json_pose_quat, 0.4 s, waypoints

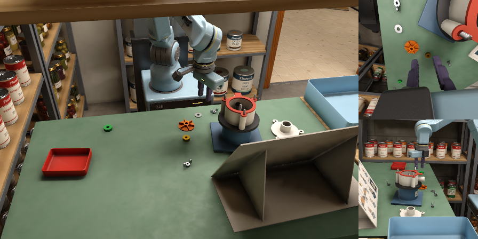R 523 60 148, 0 -1 -100, 89 46 0, 28. Base. Camera 1390 -173 721, -78 14 -61, 17 98 1
{"arm": {"position": [0.523, 0.060, 0.148], "rotation": [0.002, 0.518, 0.855, -0.002], "gripper": 0.028}, "base": [0.000, 0.000, 0.000]}

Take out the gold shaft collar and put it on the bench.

{"arm": {"position": [0.572, 0.143, 0.182], "rotation": [0.002, 0.563, 0.826, -0.001]}}
